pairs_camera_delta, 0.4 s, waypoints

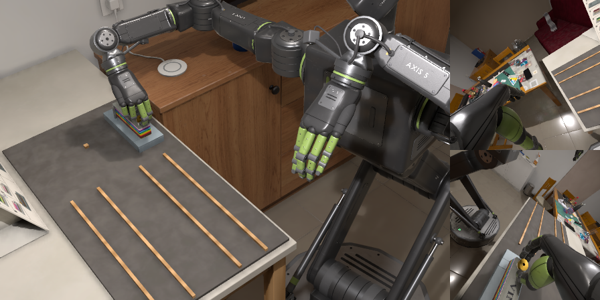R -228 -88 1678, 6 74 67, 58 52 -63, 23, tips 15 28 124, 23 66 125, 6 67 125, -10 40 66, -21 39 59. L 170 3 1136, 6 75 65, 67 -51 53, 96, tips 15 12 123, 21 -106 124, 4 -106 125, -13 -107 122, -28 -104 102. Base. Camera 1945, -6 -75 -65

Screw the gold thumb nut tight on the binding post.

R: position x=+0 y=+0 z=+0 grip=-22 thumb thumb_x=+2 thumb_y=+26 thumb_z=-10 index index_x=-2 index_y=-15 index_z=-4 middle middle_x=-1 middle_y=-15 middle_z=-5 ring ring_x=+0 ring_y=+0 ring_z=-3 little little_x=+1 little_y=+0 little_z=-3 | L: position x=+0 y=+0 z=+0 | base forward=+0 left=+0 turn_left=+0.0
